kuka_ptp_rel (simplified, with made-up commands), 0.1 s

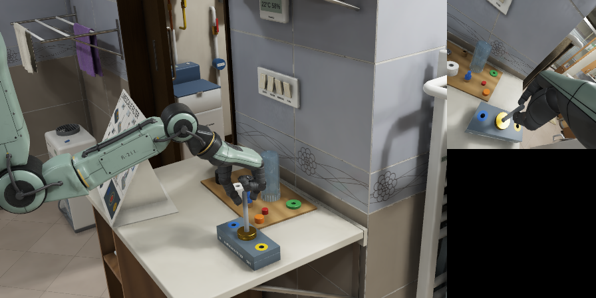R joints 13 -3 112 1 -67 -2, 565 -92 153, 9 -2 -100, 97 -20 9, 8, tips 20 36 148, 21 76 150, 8 52 89, -13 48 80. Torso joints 838. Base. Camera 6 -1056 753, 43 81 -39, 87 -49 -7

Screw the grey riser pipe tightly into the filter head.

PTP_REL {A1 2.16, A2 0.80, A3 -0.86, A4 5.60, A5 -1.33, A6 -8.02}
GRIP(8.5)
